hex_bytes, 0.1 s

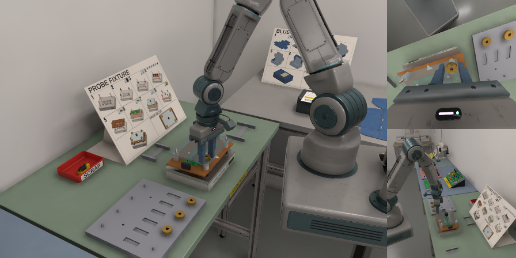R 41 615 934, 0 100 0, -67 0 -75, 34. Base. Camera 725, 0 48 88, 100 0 0

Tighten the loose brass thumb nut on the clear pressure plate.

7FB8018007FA7EC683AFF800800800
